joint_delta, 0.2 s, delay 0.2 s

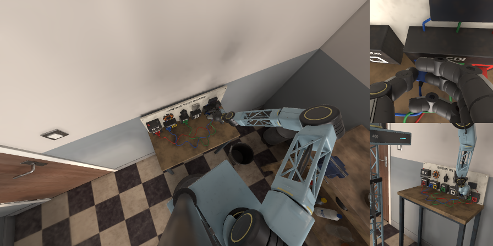R joints -13 87 38 98 -12 -14 32, 477 593 61, -1 66 -75, 99 -10 -10, 11, tips 0 -36 179, 30 -15 157, 0 -2 168, -30 -23 137. Torso joints 854. Base. Head 56 66. Camera -27 252 1132, 23 34 -91, 83 -56 0

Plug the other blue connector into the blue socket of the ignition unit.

R504505506484485530492489t500514496i500500500m500485491r500500500
